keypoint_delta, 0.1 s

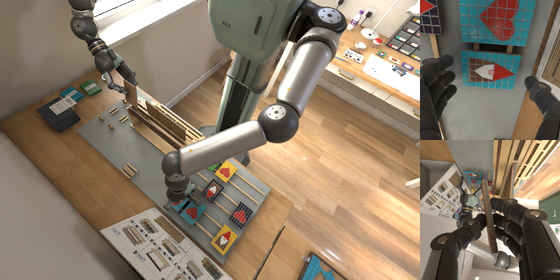R -238 591 535, 57 62 -54, 57 18 80, 1, tips 0 -11 144, 23 8 146, 0 8 146, -23 7 147. L -32 824 213, 1 100 1, -63 2 -78, 95, tips 0 58 145, 23 -55 147, 0 -55 147, -23 -55 147. Base. Camera 1742, 9 86 50, 99 -11 0

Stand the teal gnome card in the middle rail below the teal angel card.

R515518543495500496490500488t500526485i500486493m500487494r500484492 L501500500497499496503500503t500501500i500499500m500499500r500499500 B500500500
